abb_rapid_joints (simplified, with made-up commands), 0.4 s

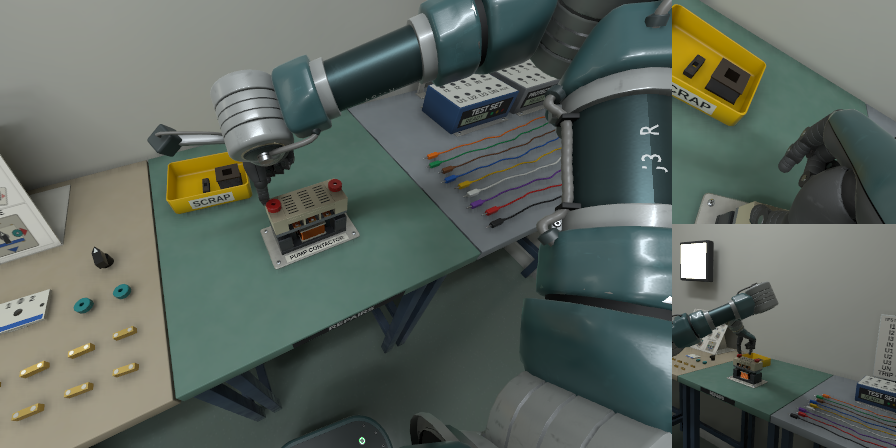R joints 121 31 -116 118 -109 72 -81, 515 -27 123, 0 0 -100, 99 -13 0, 22, tips 22 21 125, 15 72 125, 6 43 74, -10 40 66, -21 39 60. Torso joints 650. Base. Camera 126 -25 485, 59 -20 -78, -32 -95 0
MoveAbsJ [121.2,30.5,-116.0,118.1,-109.2,71.6,-81.4], v10, fine, tool0;
g_MoveTo 21.7;
Set_thumb [22.3,21.1,124.7];
Set_index [15.2,72.3,125.1];
Set_middle [6.2,43.4,74.1];
Set_ring [-10.1,40.4,66.0];
Set_little [-21.4,39.1,59.6];
Set_torso [649.8];
Set_base [0.0,0.0,0.0];

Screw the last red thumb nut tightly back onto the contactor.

MoveAbsJ [123.8,34.7,-117.2,125.1,-109.7,72.7,-79.2], v100, fine, tool0;
g_MoveTo 19.1;
Set_thumb [12.7,23.2,124.1];
Set_index [15.1,72.0,125.1];
Set_middle [6.1,43.5,74.4];
Set_ring [-10.2,40.4,65.5];
Set_little [-21.2,39.3,59.8];
Set_torso [647.4];
Set_base [0.3,-0.3,-0.1];
